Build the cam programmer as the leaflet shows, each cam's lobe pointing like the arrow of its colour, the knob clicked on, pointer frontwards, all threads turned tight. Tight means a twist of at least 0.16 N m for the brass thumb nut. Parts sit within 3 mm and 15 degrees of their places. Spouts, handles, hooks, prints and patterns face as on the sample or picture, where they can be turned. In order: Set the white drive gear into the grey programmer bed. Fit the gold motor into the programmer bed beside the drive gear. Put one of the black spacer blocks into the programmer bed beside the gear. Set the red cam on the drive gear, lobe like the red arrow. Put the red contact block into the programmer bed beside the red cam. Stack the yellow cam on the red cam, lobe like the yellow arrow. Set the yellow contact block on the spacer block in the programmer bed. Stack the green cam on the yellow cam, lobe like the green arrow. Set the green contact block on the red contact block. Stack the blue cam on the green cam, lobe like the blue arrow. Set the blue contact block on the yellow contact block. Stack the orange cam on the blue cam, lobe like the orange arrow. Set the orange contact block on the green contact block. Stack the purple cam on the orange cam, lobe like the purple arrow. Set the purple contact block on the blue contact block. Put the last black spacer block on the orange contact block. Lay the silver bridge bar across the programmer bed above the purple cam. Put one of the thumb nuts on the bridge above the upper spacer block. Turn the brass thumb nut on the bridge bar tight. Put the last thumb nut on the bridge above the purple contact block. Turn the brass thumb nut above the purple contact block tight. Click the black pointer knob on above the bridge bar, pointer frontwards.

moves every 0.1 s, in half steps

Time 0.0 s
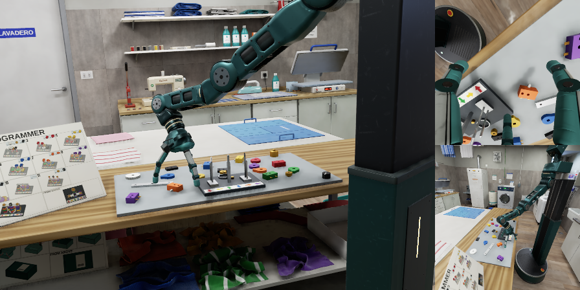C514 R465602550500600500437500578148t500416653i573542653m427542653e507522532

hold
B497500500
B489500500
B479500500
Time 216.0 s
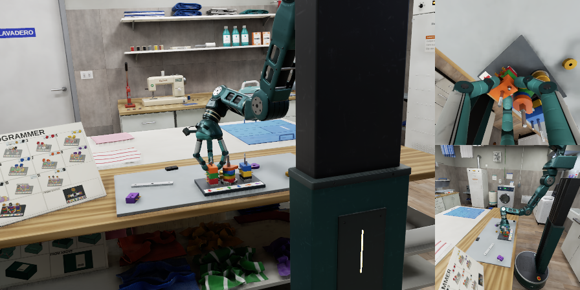C514 R489600570502599489583504555033t500475652i520511651m477513652e535543528

R500494500t500498500i503501500m498501500
R500486500t500497500i504502500m497502500
R500472500t500495500i506504500m495503500
R500458500t500495500i506503500m497502500
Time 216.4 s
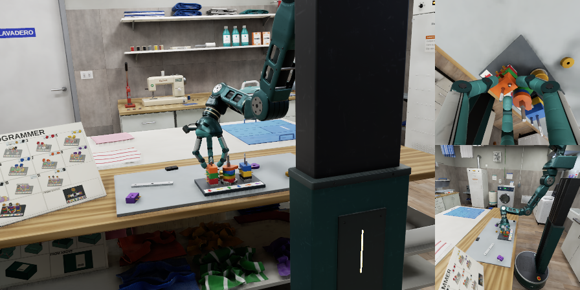C514 R489596570502599489583504555041t500471652i524514651m474515652e535543528

R502446503500504500500i504502501
R507442508500508500500i502501501
R520454523500524500500t500496501i504502501m497502501
R537470546502546499500
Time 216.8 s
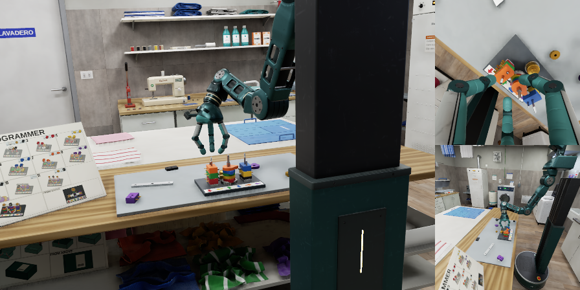C514 R491585572501599489588504547049t500467652i528516652m472516652e536543530

R553488566504564500500t500497500
R565500578504576500500m499501500
R570512584505582497500
R569522585505582497500
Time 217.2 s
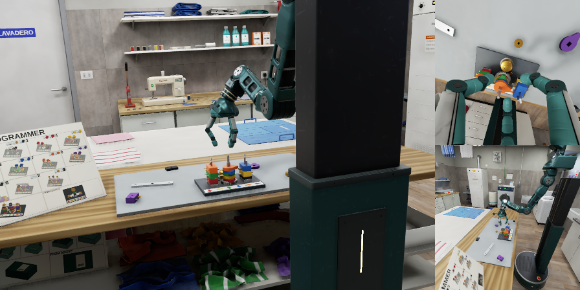C514 R505584589497600492600503494054t500464652i531518653m469518653e543544531

R564534581507576496500
R563544579506572494500
R562550578504570495500
R559554577504568495500
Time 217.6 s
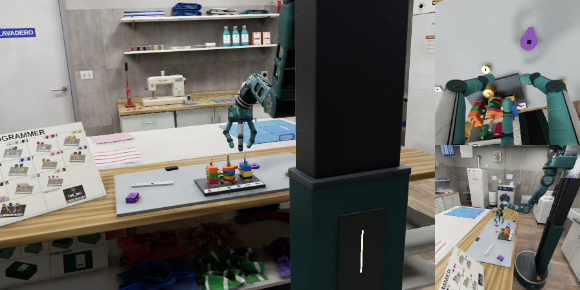C514 R519593607496600497581501441055t500464652i531518653m469518653e547543533

R556556572506562494500
R550552564503554494500
R536542548502540495500
R522532531503526496500
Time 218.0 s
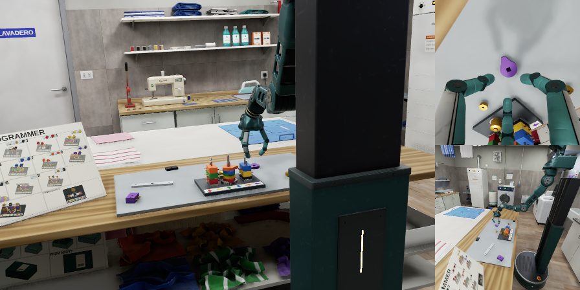C514 R529604620499600499551499414055t500464652i531518653m469518653e547539541

R511522515503514498500
hold
hold
R499500498
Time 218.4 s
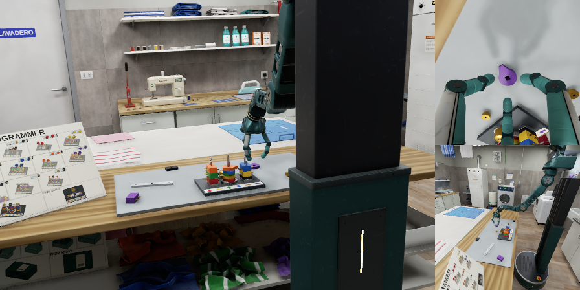C514 R531607622500600500546500411055t500464652i531518653m469518653e547538542

hold
R500512500
R499528498
R500536500
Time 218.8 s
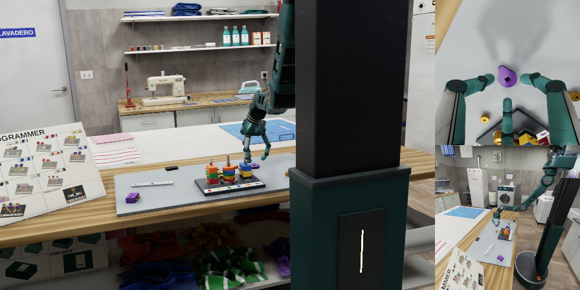C514 R531610622500600500546500411055t500464652i531518653m469518653e547538542

R500534500i499500500m501500500
R502526499t500504500i495497500m505497500
R500518500
R500510500t500504500i495497500m505497500
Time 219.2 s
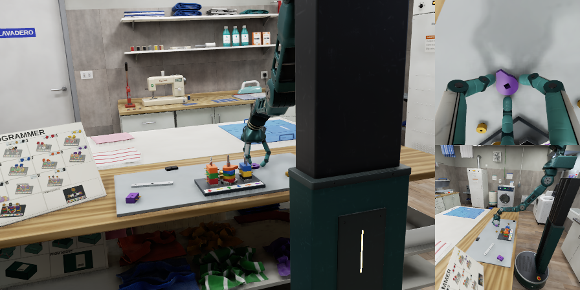C514 R531616622500600500546500411048t500467652i527516653m473516653e547537544

R500504500t500504500i496498500m504498500
R500504500t500504500
Rt500504501
Rt500506498i490494496m511494496
